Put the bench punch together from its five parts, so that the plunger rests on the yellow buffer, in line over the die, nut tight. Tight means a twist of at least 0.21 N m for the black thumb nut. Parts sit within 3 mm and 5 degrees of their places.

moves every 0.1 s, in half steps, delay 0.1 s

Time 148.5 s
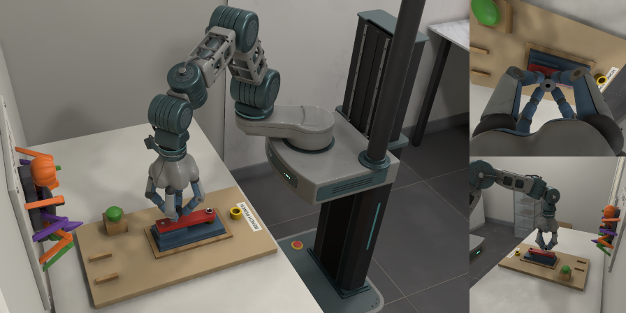C537 R472708470500600500599500490025t500478656i522500657m500523657r478500657e504623532

R496510502
R500510500
R500510500
R500508500
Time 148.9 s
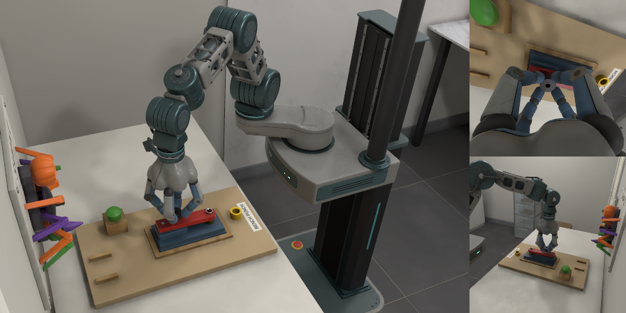C537 R472710470501600499599499490025t500478656i522500657m500523657r478500657e503624532

R500506500
hold
hold
R498500499501550498500t500510496i482500491m500482491r518500491e498506503
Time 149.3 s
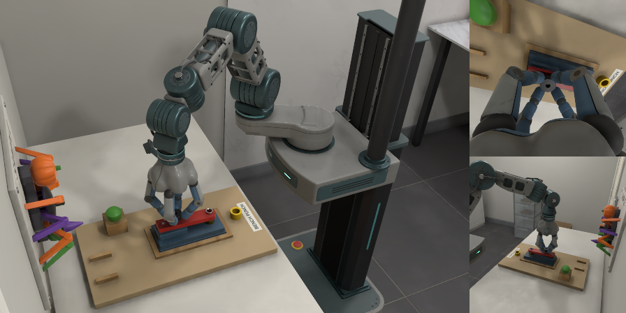C537 R472712470501600499599499490025t500478656i522500657m500523657r478500657e503624532

R500500500501600498500
R500500500501620498500i481500490
R500500500501620498500
R500500500503620500500
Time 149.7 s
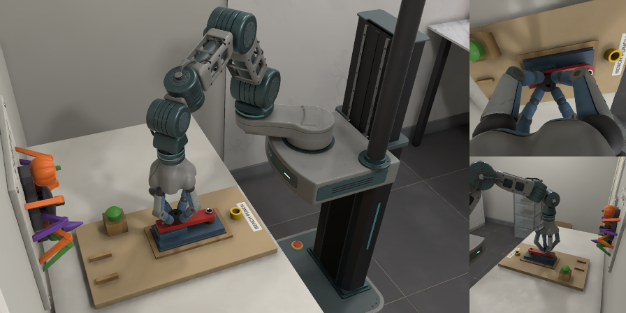C537 R472712470501600499578498438026t500478657i522500657m500523657r478500657e503624532

R500500500503622500500
R500502500501622498500
R502502501501620498500
R502500501501620498500
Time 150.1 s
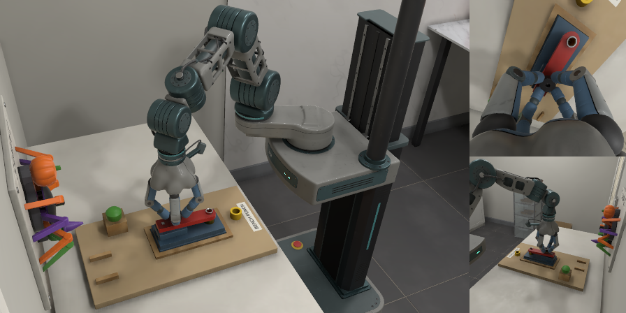C537 R472712470501600499501499400025t500478657i522500657m500523657r478500657e503623531

R503500500503622500500e501500498
R503500500501622498500
R501500498501620498500
R501502498501620498500
